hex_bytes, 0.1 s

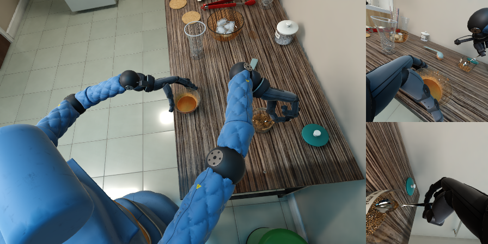R 259 638 298, 23 69 -69, 97 -22 11, 0, tips 17 36 107, 24 51 109, 6 44 65, -13 42 58. L -83 693 453, 59 64 -49, -64 0 -77, 96, tips 18 29 112, 29 -106 123, 6 -105 125, -17 -101 121. Camera 741, -11 89 44, 99 13 0

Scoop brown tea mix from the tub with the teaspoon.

81080381D8318647EDFFF8048148008007F47FB800800800800800800800800800800800800000800800800800800800800800800800800800
